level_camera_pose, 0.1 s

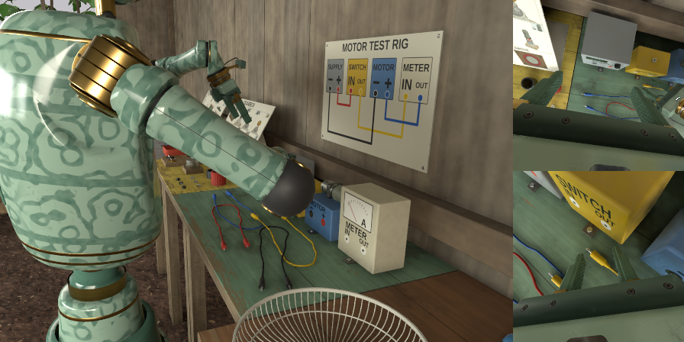R 73 386 1011, 19 78 59, 95 0 -31, 45. L -48 153 1216, 45 87 17, 35 1 -94, 110. Base. Camera 406, 0 26 97, 100 0 0
R518597503519578559595500469045 L488538554545587517535501406110 B500500500

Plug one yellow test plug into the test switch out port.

hold
